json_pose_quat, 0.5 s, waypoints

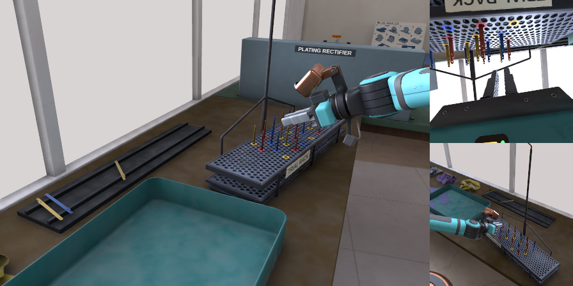R 640 -111 156, 87 20 -44, -28 95 -12, 13. Base. Camera 189 600 438, 65 -65 -39, -70 -72 2
{"arm": {"position": [0.640, -0.111, 0.156], "rotation": [0.529, -0.152, 0.835, 0.026], "gripper": 0.013}, "base": [0.000, 0.000, 0.000]}

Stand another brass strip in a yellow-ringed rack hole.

{"arm": {"position": [0.729, 0.020, 0.159], "rotation": [0.424, -0.524, 0.738, -0.021]}}
